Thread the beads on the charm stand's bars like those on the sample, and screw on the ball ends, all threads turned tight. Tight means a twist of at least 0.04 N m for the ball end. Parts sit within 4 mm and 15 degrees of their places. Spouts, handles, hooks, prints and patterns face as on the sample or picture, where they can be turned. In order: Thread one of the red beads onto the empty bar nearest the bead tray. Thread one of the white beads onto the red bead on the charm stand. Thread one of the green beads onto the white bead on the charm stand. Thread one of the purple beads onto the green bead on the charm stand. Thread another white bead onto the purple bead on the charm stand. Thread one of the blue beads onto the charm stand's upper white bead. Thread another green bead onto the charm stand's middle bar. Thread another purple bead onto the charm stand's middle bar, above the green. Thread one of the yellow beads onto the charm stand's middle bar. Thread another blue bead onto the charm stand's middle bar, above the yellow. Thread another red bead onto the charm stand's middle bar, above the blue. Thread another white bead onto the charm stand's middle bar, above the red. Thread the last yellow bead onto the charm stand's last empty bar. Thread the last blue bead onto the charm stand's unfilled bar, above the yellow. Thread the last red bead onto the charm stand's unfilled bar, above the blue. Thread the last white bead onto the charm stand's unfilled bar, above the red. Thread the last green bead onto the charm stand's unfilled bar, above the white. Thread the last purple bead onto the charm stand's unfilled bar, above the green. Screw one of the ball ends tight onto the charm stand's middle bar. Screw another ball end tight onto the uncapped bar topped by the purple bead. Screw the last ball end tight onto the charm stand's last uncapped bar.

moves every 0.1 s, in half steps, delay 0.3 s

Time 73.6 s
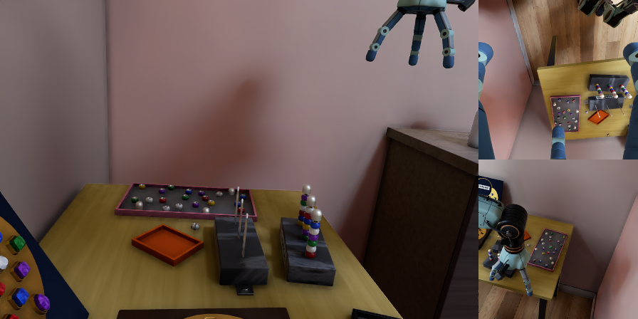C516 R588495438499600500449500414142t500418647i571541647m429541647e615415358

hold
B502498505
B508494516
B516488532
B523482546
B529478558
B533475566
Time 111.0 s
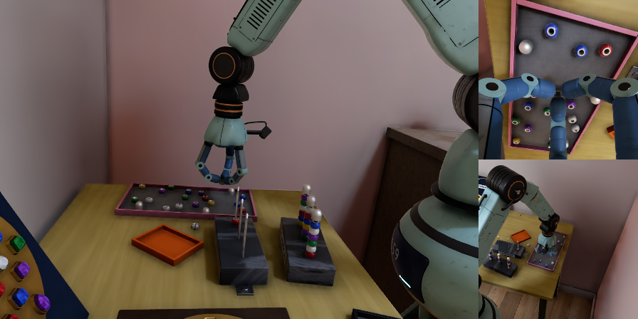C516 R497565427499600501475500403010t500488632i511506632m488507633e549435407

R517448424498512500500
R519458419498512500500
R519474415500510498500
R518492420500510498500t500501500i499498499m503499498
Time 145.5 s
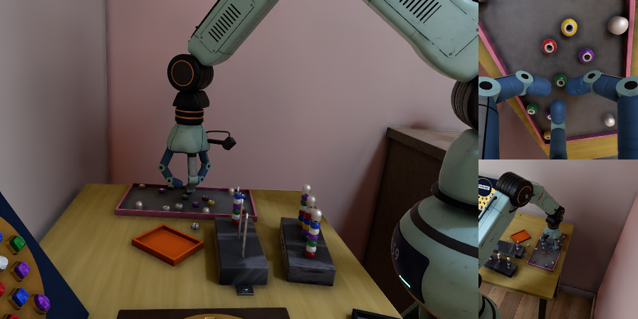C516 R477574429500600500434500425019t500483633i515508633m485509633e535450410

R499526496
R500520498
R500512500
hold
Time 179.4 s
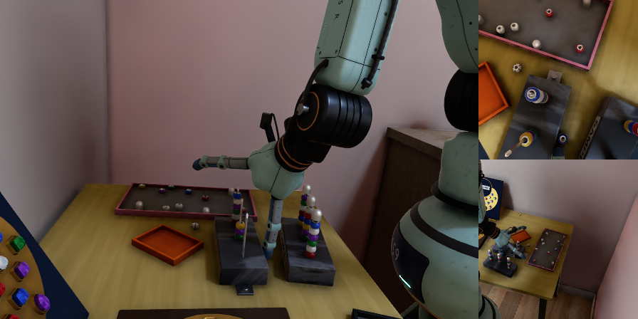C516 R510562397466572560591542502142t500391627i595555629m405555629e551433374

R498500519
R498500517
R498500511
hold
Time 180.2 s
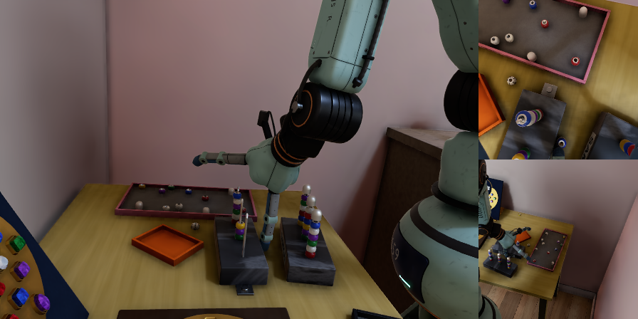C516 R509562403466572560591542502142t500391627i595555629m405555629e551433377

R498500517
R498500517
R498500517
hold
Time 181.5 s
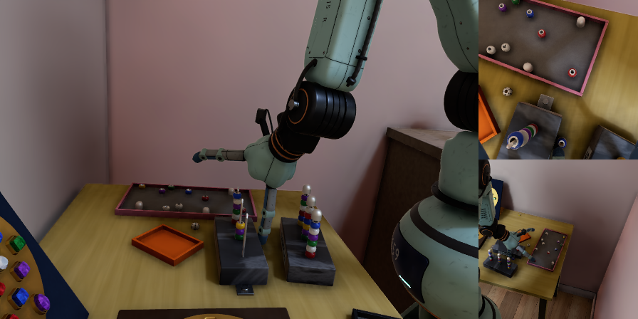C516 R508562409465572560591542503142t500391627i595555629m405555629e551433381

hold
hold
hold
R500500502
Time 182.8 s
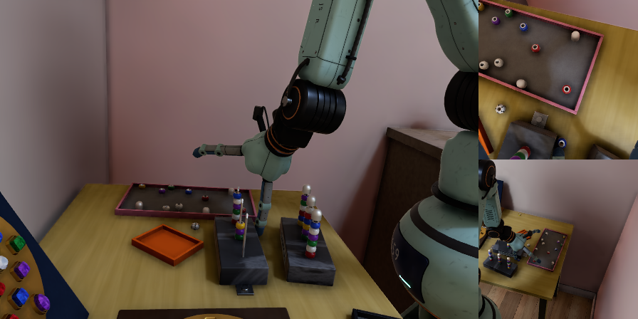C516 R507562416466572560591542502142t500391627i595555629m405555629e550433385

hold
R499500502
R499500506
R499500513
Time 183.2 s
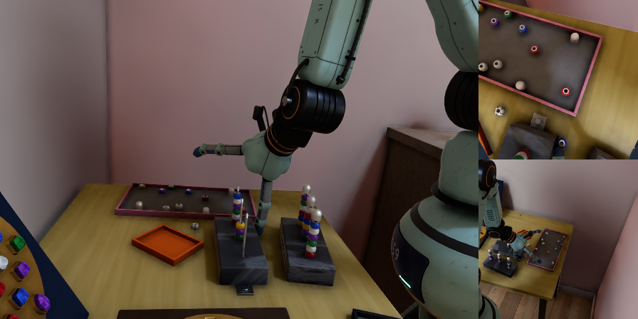C516 R507562417466572560591542502142t500391627i595555629m405555629e550433385

R498500517
R499500513
hold
hold
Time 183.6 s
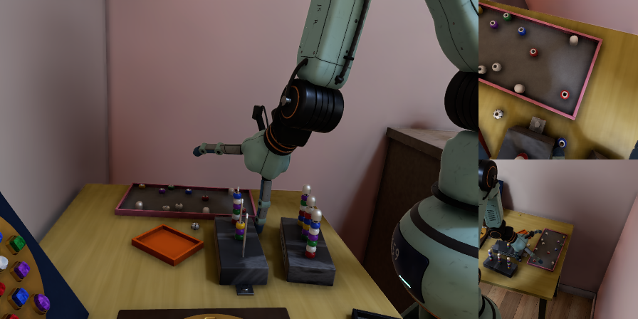C516 R507562419466572560591542502142t500391627i595555629m405555629e550433386

R499498504
R498496509
R501486504
R503472497
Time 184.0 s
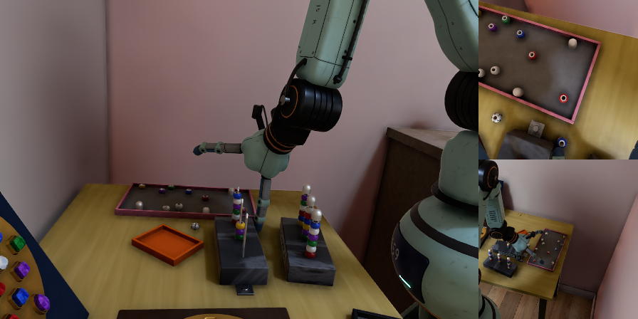C516 R507562420466572560591542502142t500391627i595555629m405555629e550433387

R503452497
R502440500502500500500
R502444500
R500458500
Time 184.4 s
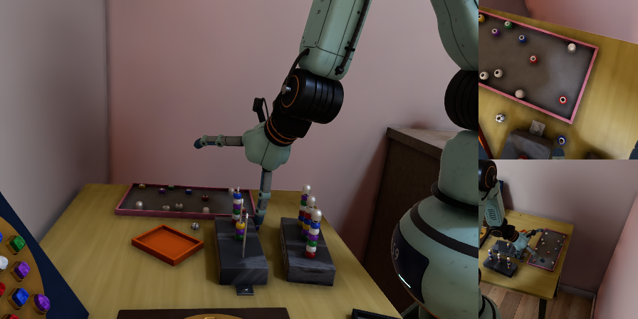C516 R507555420466572560591542502142t500391627i595555629m405555629e557428388

R500480500
hold
hold
hold
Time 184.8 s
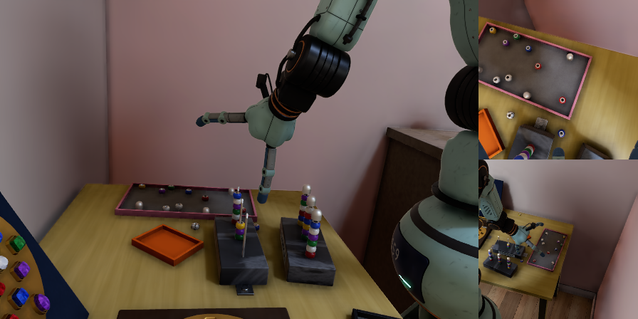C516 R508546420466572560591541502142t500391627i595555629m405555629e566423388

Rt500503504i497498503m503498503
Rt500512510i490494509m510494509
Rt500520516i481489515m519489515
Rt500518513i480489514m520488514
Rt500516510i484491510m516490510
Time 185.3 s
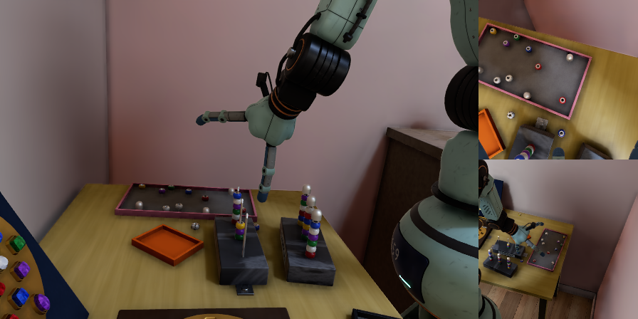C516 R508546420466572560591541502142t500392629i594554630m406555630e566423388

Rt500510505
Rt500506503
hold
R500498500498500499500t500506501i493496501m507496501
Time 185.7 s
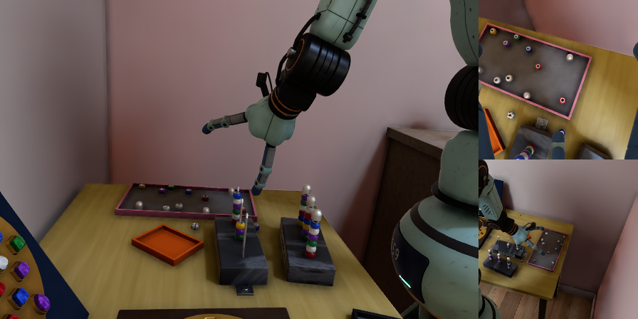C516 R508546420466572560591541502142t500414645i574543645m426542645e566423388

R501498496491500496500t500512500i488493501m512493501
R504498491486502495500m511494500
R506498490484504494500t500509500i491494500m510495500
R506498490482502492500t500506500i491495500m510495500
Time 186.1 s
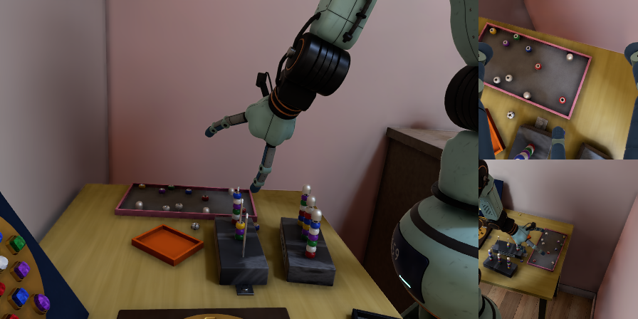C516 R508546420466573559591541502142t500421647i568539647m432539647e567423389

R504498491482502492500t500506500i491495500m510494500
R504498491482504492500t500506500i491495500m510494500
R503498489481504490500t500507500i491495500m510494500
R503498489482502492500t500508500i491495500m510494500
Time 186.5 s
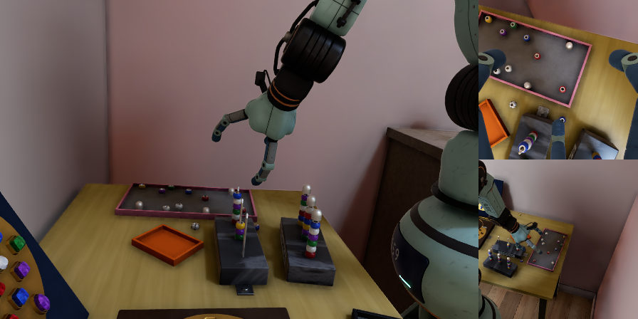C516 R509546418471582550593536495114t500433647i555532647m445532647e572421390

R504500491482502492500t500508500i491494500m510494499
R506500490484504492500t500508500i490494498m510494495
R506500490484504492500t500508500i490494494m510494491
R503500489484502492500t500509500i489494490m511493487
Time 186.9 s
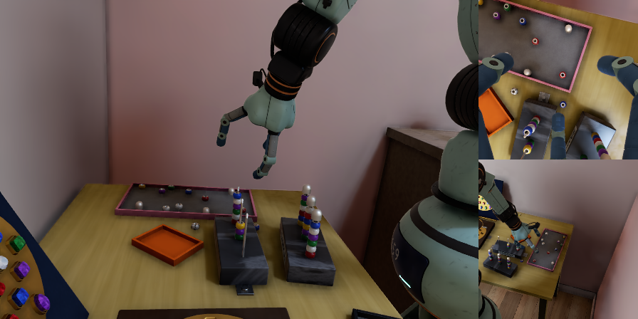C516 R510546415477589539595529489091t500442647i545526647m457525647e575420391

R504500491484502492500t500509499i489494488m510494490
R504502491486504491500t500511493i490495491m509495494
R504504491488504493500t500512489i491495495m509495498
R505504488488502495500t500512487i492495498m511494499
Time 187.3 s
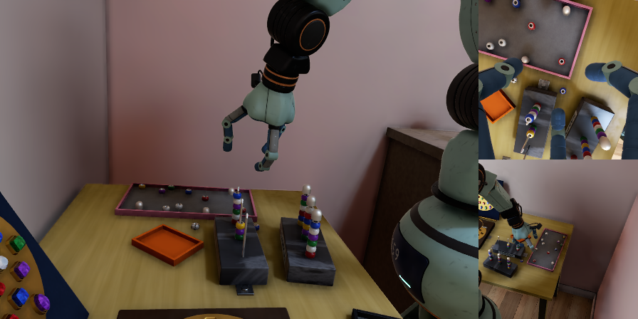C516 R511546412484595528596521483063t500452647i532518640m471517636e575419392

R505504488488502495500t500512491i490494499m505498500
R504504491488502495500t500509496i495497500m505498500
R504506491491502496500t500507499i495497500m503499500
R504508491493502496500t500505500
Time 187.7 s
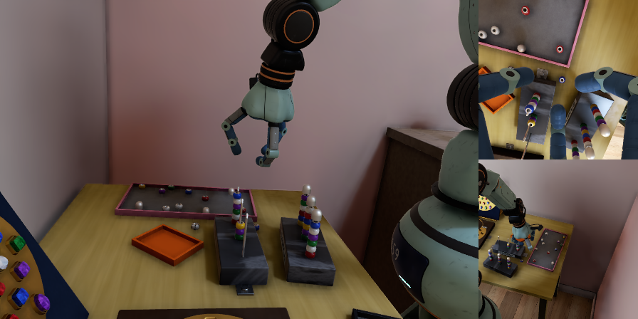C516 R512547410489598519597515480037t500467635i521512633m481511633e575420393

R504508491495500495500t500505500
R504508491495500497500t500507500
R504508491496500499500
R504508491496500499500t500501499i498499499m501499499
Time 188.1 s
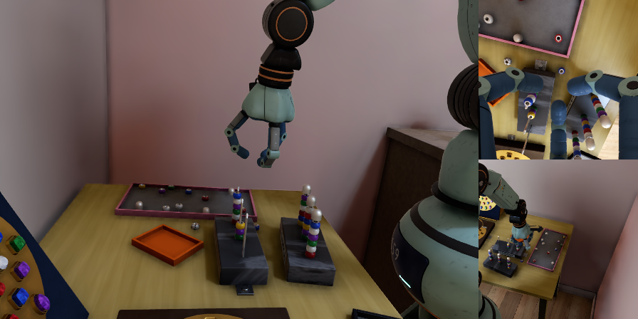C516 R513548407492599512597510477025t500475633i516509633m485509633e573420393

R504508491496502499500t500500499m502498499
R504510491498502499500t500501500i500500499m500499500
R504510493497500497500i501500500
R504510493m499501501
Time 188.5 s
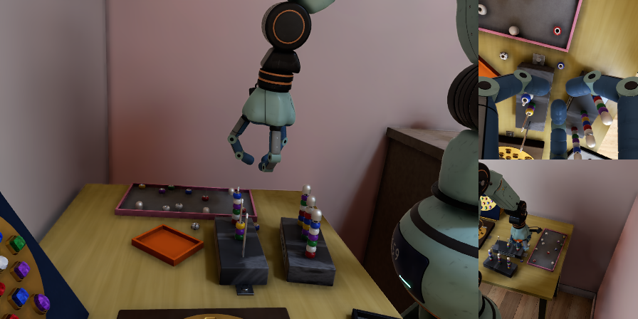C516 R514550405494599509597508477020t500481632i515509633m485509632e572421393

R502512493496500499500t500501500
R503512495
R501512498
R501514498
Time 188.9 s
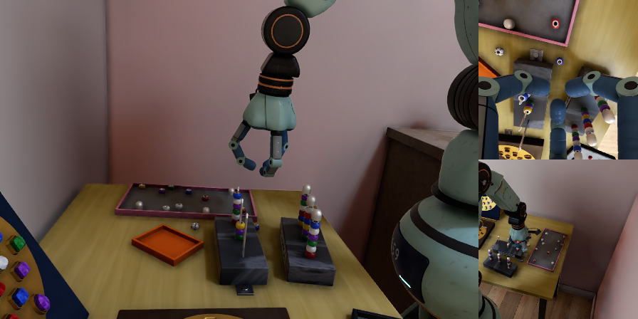C516 R515552403495600507597506477019t500482633i515508632m485508632e570422394

R501516498
R500518498500502498500
R500518500
R500516500
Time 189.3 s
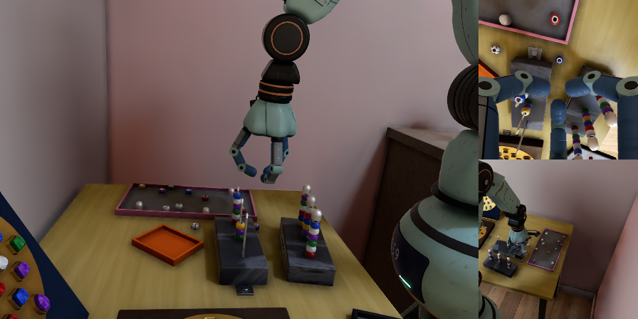C516 R515555403495600506597506476019t500482633i515508632m485509633e568423394

R500516500
R500516500
R500516500
R500518500
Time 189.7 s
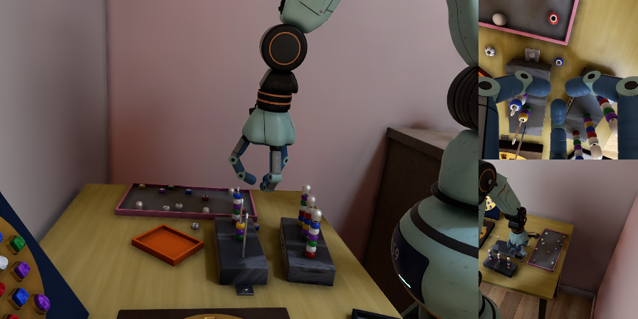C516 R515559403496600506597505476019t500482633i515508632m485509633e564424394

R500516500
R500516500
R500516500
R500516500
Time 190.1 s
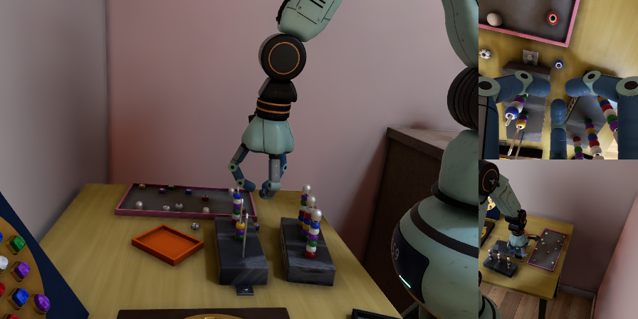C516 R515563403496600506597505476019t500482633i515508632m485509633e561426394

R500516500
R500518500
R502518500
R500514500
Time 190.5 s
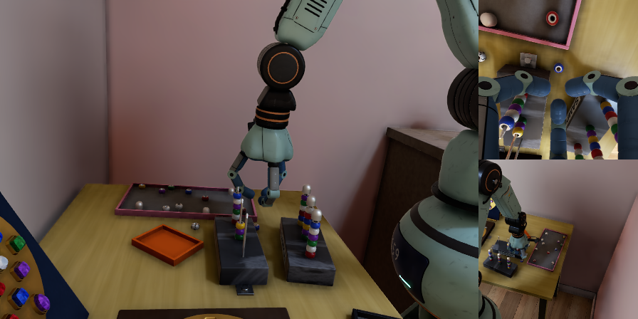C516 R515566403496600506597505476019t500482633i515508632m485509633e558428395

R500508500
hold
hold
R499508502500494500500
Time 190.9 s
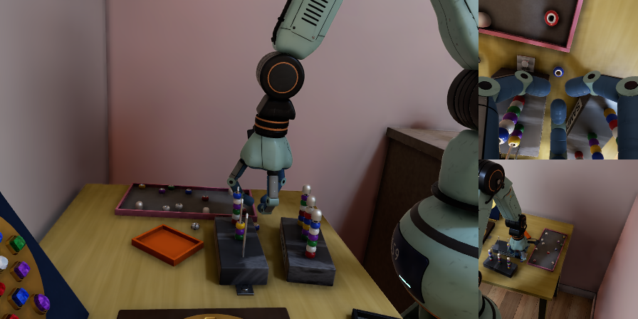C516 R515570403496600506597505476019t500482633i515508632m485509633e555429395

R499516502500490500500
R499520502
R499520502500496500500
R500520500
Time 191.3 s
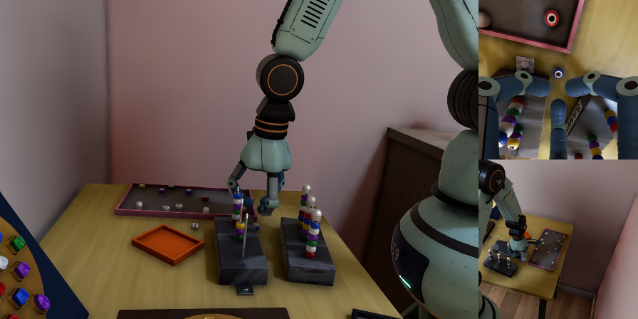C516 R515571403496600506598505478019t500482633i515508632m485509633e553431395

R500518500
R500510500
hold
R500500500
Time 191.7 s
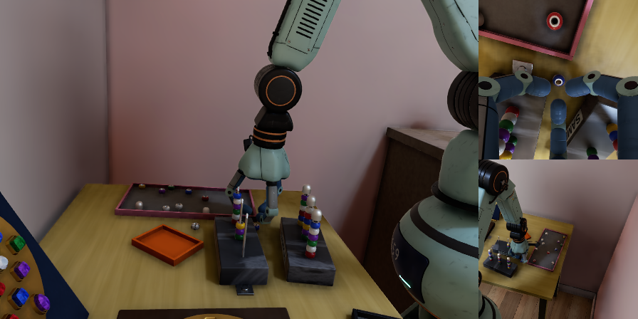C516 R515576403496600506598505481019t500482633i515508632m485509633e550433396

hold
R500502500
R500510500
R500516500
R500518500
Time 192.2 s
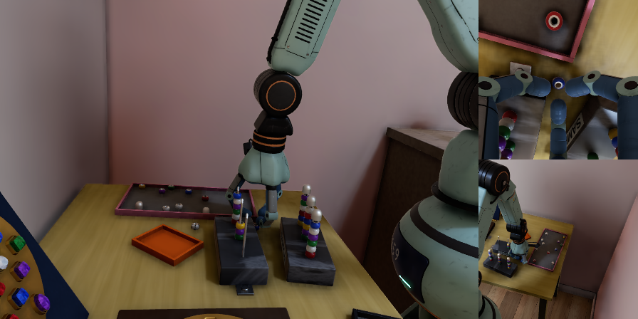C516 R515577403496600506598505481019t500482633i515508632m485509633e549434396

R500516500
R498510500
R500504500
hold
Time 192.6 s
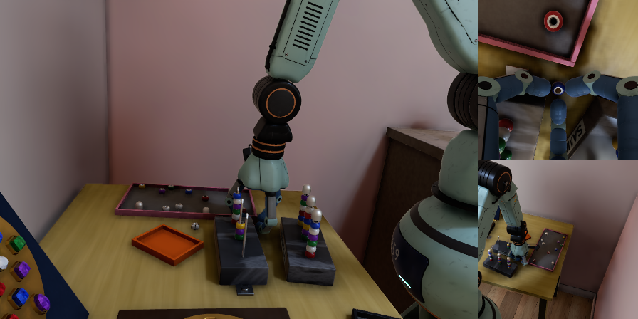C516 R515580403496600506598505481019t500482633i515508632m485509633e546436396

Rt500505500i496498500m504497500
hold
Rt500505500i496498500m504497500
Rt500504500i496498500m505497500
